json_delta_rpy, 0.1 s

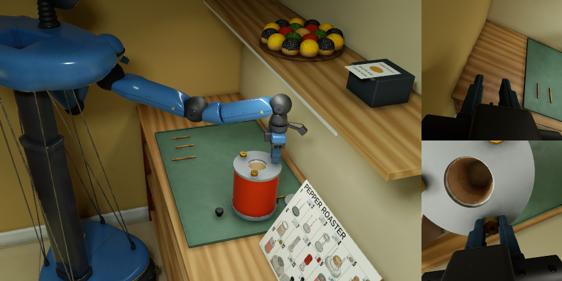R 187 -875 234, 0 0 -100, 90 44 0, 24. L 502 52 314, 61 -58 -55, -62 -78 13, 28. Base. Camera -1066 -1267 1156, 74 39 -55, 47 -88 1

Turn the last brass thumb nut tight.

{"right": {"grip": 0.38}}
